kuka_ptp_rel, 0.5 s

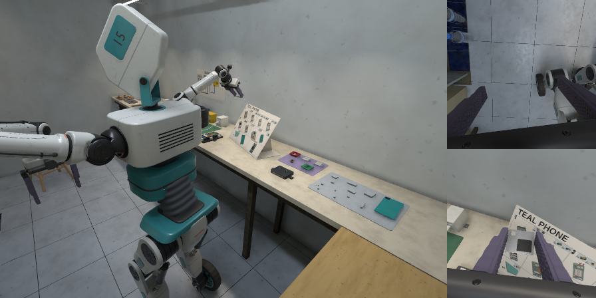R joints 91 24 56 100 109 79 -29, 195 -794 1156, -2 -77 -64, -100 2 0, 48. L joints -4 112 3 139 103 -73 48, 286 327 914, 0 0 -100, 0 -100 0, 128. Torso joints 319. Base. Camera -654 493 1446, 54 -72 -42, -79 -61 2

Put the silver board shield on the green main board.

R: PTP_REL {A1 0.34, A2 0.31, A3 0.08, A4 0.15, A5 0.27, A6 0.18, A7 -0.66}
R: GRIP(45.1)
L: PTP_REL {A1 -0.50, A2 0.23, A3 0.56, A4 -0.10, A5 0.17, A6 0.11, A7 0.08}
SET_base({forward 22.2, left 1.6, turn_left 6.36})
